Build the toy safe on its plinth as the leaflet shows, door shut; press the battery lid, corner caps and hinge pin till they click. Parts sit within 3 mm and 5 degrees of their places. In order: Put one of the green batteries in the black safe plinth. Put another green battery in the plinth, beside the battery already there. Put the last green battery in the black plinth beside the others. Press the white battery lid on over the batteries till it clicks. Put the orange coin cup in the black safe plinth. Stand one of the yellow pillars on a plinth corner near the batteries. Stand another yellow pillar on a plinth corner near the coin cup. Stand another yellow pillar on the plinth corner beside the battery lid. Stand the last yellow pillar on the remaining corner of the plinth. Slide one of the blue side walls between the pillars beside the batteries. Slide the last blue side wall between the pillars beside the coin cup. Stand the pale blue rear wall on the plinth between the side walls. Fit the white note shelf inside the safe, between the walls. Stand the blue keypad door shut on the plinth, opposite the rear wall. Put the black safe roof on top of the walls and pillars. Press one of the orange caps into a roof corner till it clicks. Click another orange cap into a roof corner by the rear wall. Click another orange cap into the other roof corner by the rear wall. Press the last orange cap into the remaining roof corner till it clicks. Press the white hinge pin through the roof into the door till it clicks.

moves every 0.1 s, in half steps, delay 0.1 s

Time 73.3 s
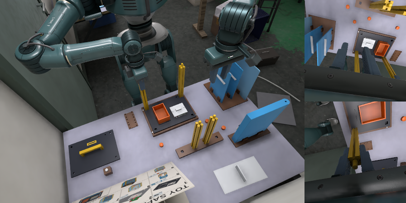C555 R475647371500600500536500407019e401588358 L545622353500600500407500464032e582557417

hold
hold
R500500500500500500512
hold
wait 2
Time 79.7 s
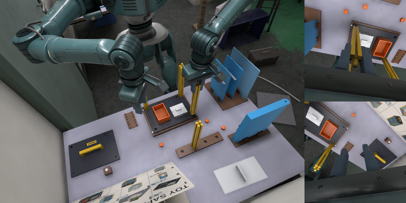C555 R480622328499600500470500405031e411575355 L530643359501600501407501464020e578565411

hold
L500502500
L500510500
L500518500
L500522500e496504496
L500520500
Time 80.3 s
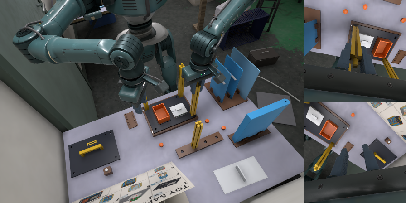C555 R480622328499600500470500405031e411575355 L530645359500600501407501465020e577566411

L500512500
hold
hold
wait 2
L500502500500500500512
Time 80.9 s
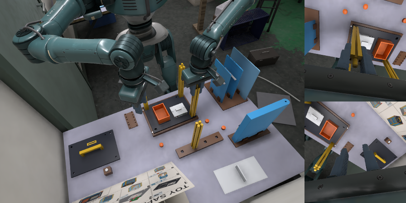C555 R480622328499600500470500405031e411575355 L530647359501600501406501465020e577566411

hold
hold
hold
L502492499
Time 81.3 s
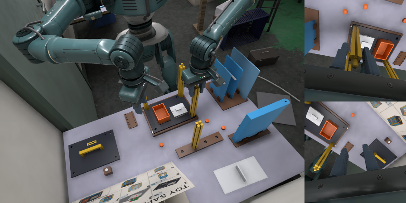C555 R480622328499600500470500405031e411575355 L530647359501600501406501465032e577566410

L502478499
L500460500
L498444501
R508502498500504500503 L500434500
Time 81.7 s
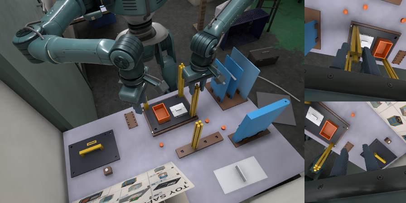C555 R480622328499600500470500405031e411575355 L530642359500600501407501465032e578563412

R523504497500512500500 L500432500
R548510493500528500500 L504448504
R576516486500544500500 L510468511e510478515
R598520482500554500500 L524492521e521486523
